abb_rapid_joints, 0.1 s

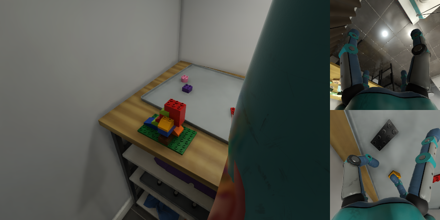R joints -52 61 23 76 84 -61 -78, 6 -739 60, 0 0 -100, 84 54 0, 38, tips 0 -25 111, 94 0 111, 0 26 111, -94 0 110. L joints -55 49 40 137 -113 93 -88, 99 518 185, 0 0 -100, 0 -100 0, 126, tips 0 73 123, 73 0 123, 0 -73 123, -73 0 123. Torso joints 591. Base. Head -58 40. Camera 120 -72 375, 41 -65 -64, -85 -53 0
T_ROB_R: MoveAbsJ [-52.2,61.3,23.3,75.6,84.0,-60.5,-78.0], vmax, fine, tool0;
T_ROB_R: g_MoveTo 38.0;
T_ROB_R: Set_thumb [0.0,-25.5,111.0];
T_ROB_R: Set_index [93.8,0.0,110.7];
T_ROB_R: Set_middle [0.0,25.9,110.9];
T_ROB_R: Set_ring [-94.4,0.0,110.3];
T_ROB_L: MoveAbsJ [-54.7,49.4,40.0,137.3,-113.2,93.3,-87.5], vmax, fine, tool0;
T_ROB_L: g_MoveTo 126.1;
T_ROB_L: Set_thumb [0.0,72.7,123.1];
T_ROB_L: Set_index [72.8,0.0,123.1];
T_ROB_L: Set_middle [0.0,-72.8,123.1];
T_ROB_L: Set_ring [-72.8,0.0,123.1];
Set_torso [591.2];
Set_base [0.0,0.0,0.0];
Set_head [-57.9,39.9];

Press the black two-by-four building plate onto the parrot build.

T_ROB_R: MoveAbsJ [-52.6,61.1,23.6,75.7,84.1,-60.3,-78.3], vmax, fine, tool0;
T_ROB_R: g_MoveTo 38.1;
T_ROB_R: Set_thumb [0.0,-25.3,110.8];
T_ROB_R: Set_index [96.5,0.0,108.2];
T_ROB_R: Set_middle [0.0,26.3,111.0];
T_ROB_R: Set_ring [-95.8,0.0,109.0];
T_ROB_L: MoveAbsJ [-55.4,48.8,40.4,137.5,-113.2,93.0,-88.1], vmax, fine, tool0;
Set_base [-11.5,0.0,0.0];
